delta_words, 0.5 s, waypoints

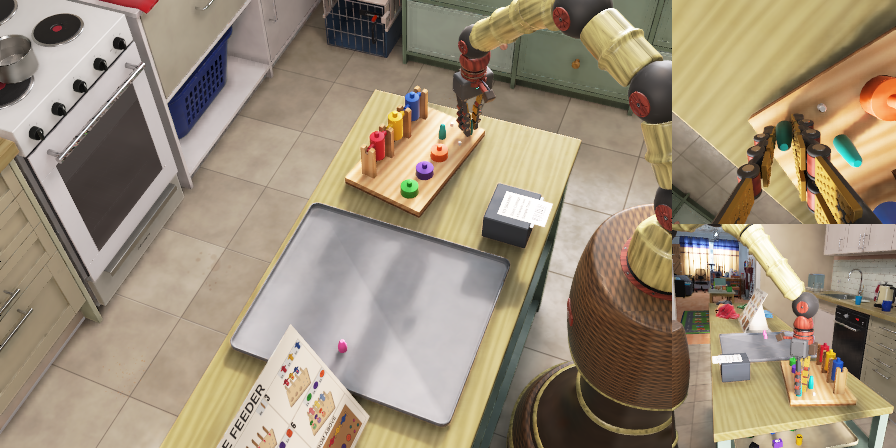R 244 1524 1558, 0 100 1, -90 0 -43, 18. Base. Camera 1580, -6 77 63, 100 7 0

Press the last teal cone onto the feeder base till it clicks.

R up 2 tipaway 0 open 20 B500500500
